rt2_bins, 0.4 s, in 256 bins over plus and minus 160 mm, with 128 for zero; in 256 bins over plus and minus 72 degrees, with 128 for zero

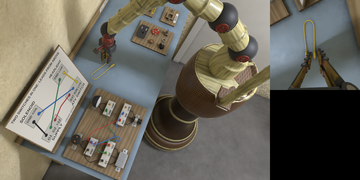R 649 142 949, 0 0 -100, 94 -33 0, 21. Base. Camera 368 780 2127, 3 -41 -91, -90 -40 15

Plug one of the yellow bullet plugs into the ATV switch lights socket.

0 127 126 108 128 128 127 214 128 128 128
